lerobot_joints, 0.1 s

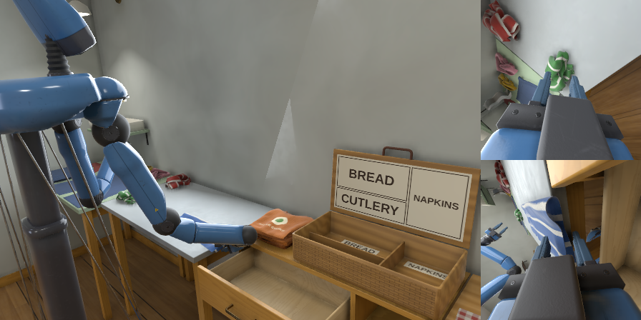R joints 26 15 59 56 -98 -27, 482 -209 801, 10 86 -50, 1 -51 -86, 46. L joints 39 5 120 2 -96 -108, 438 496 972, 38 27 -88, -85 -28 -45, 39. Torso joints 714. Base. Camera -356 -1269 1547, 66 71 -27, 72 -69 -7
{"right_j1.pos": 26.0, "right_j2.pos": 14.5, "right_j3.pos": 59.4, "right_j4.pos": 55.6, "right_j5.pos": -97.6, "right_j6.pos": -27.4, "right_grip.pos": 49, "left_j1.pos": 38.8, "left_j2.pos": 4.7, "left_j3.pos": 119.8, "left_j4.pos": 1.5, "left_j5.pos": -96.4, "left_j6.pos": -108.1, "left_grip.pos": 41, "t1.pos": 714.1, "forward.pos": 0.0, "left.pos": 0.0, "turn_left.pos": 0.0}

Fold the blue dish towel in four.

{"right_j1.pos": 26.8, "right_j2.pos": 14.5, "right_j3.pos": 60.5, "right_j4.pos": 55.4, "right_j5.pos": -98.9, "right_j6.pos": -26.9, "right_grip.pos": 22, "left_j1.pos": 38.8, "left_j2.pos": 4.7, "left_j3.pos": 119.8, "left_j4.pos": 1.5, "left_j5.pos": -96.4, "left_j6.pos": -108.1, "left_grip.pos": 41, "t1.pos": 714.1, "forward.pos": 0.0, "left.pos": 0.0, "turn_left.pos": 0.0}
